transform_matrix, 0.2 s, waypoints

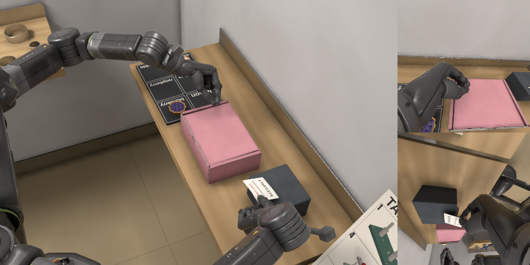R 621 -242 100, 36 90 -26, -35 -13 -93, 0, tips 15 43 122, 17 52 123, 6 45 63, -10 42 56, -22 41 51. L 652 90 123, 16 -65 -75, -97 -24 0, 0, tips 15 -41 124, 24 -50 125, 7 -50 125, -10 -41 61, -21 -40 55. Base. Camera 252 -736 985, 27 62 -74, 92 -39 1
right matrix: 0.864 -0.353 0.359 0.621 -0.425 -0.129 0.896 -0.242 -0.270 -0.927 -0.262 0.100; gripper: 0.000; thumb: 0.015 0.043 0.122; index: 0.017 0.052 0.123; middle: 0.006 0.045 0.063; ring: -0.010 0.042 0.056; little: -0.022 0.041 0.051
left matrix: 0.176 -0.972 0.156 0.652 -0.725 -0.235 -0.647 0.090 0.665 0.001 -0.747 0.123; gripper: 0.000; thumb: 0.015 -0.041 0.124; index: 0.024 -0.050 0.125; middle: 0.007 -0.050 0.125; ring: -0.010 -0.041 0.061; little: -0.021 -0.040 0.055
base: 0.000 0.000 0.000

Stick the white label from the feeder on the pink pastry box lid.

right matrix: 0.864 -0.353 0.360 0.622 -0.426 -0.128 0.896 -0.237 -0.270 -0.927 -0.261 0.107; thumb: 0.021 0.068 0.109; index: 0.022 0.026 0.108; ring: -0.011 0.043 0.056; little: -0.021 0.041 0.051
left matrix: 0.176 -0.972 0.155 0.652 -0.726 -0.235 -0.647 0.090 0.665 0.001 -0.747 0.123; thumb: 0.015 -0.045 0.124; index: 0.023 -0.048 0.125; middle: 0.006 -0.048 0.124
